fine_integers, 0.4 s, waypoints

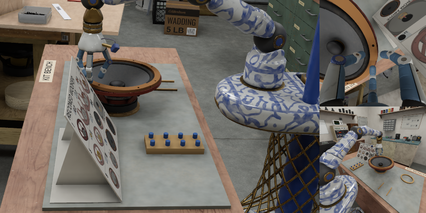R 665 99 171, 0 1 -100, 94 35 0, 41, tips 0 -29 146, 25 15 147, -25 14 146. Base. Camera 660 1609 796, -13 -89 -43, -99 11 7
66496,9893,17132,-17894,-25761,-44,4104,0,-2853,14615,2471,1459,14689,-2452,1418,14615,0,0,0

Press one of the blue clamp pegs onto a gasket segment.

66387,10083,15995,-18002,-25681,-44,4091,0,-2799,14603,2461,1451,14694,-2459,1377,14604,-5,-6,-1
